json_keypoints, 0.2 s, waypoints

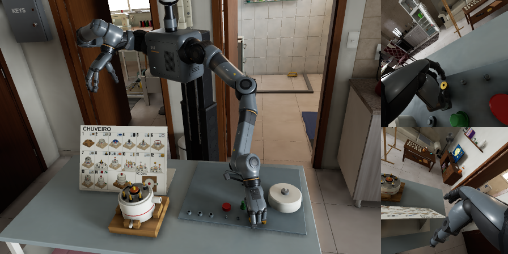R 505 24 1291, 0 0 -100, 100 0 0, 96, tips 17 -13 122, 29 106 123, 6 107 125, -18 107 121. L 428 724 847, 0 0 -100, -63 -77 0, 15, tips 17 -25 107, 26 -69 109, 6 -44 75, -13 -41 67. Camera 1138 1142 1717, -63 -61 -48, -66 74 -8
{"right": {"points": [504.9, 24.3, 1410.8, 446.8, 24.2, 1290.8, 562.8, 24.2, 1290.8], "thumb": [16.9, -12.6, 122.0], "index": [29.1, 106.0, 123.5], "middle": [5.6, 106.9, 124.6], "ring": [-18.0, 106.8, 121.1]}, "left": {"points": [427.2, 723.7, 967.0, 416.5, 710.0, 846.9, 438.8, 737.3, 847.0], "thumb": [17.0, -24.5, 107.3], "index": [26.0, -68.7, 108.8], "middle": [5.6, -44.0, 74.8], "ring": [-13.1, -40.6, 66.9]}}

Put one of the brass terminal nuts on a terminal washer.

{"right": {"points": [504.8, 24.0, 1410.9, 446.7, 23.9, 1290.9, 562.7, 24.0, 1290.8]}, "left": {"points": [427.4, 723.4, 966.3, 419.9, 713.7, 846.2, 435.8, 733.4, 846.3], "thumb": [17.0, -29.4, 107.3], "index": [24.5, -58.4, 108.7], "middle": [5.6, -44.0, 74.9], "ring": [-13.2, -40.7, 66.4]}}
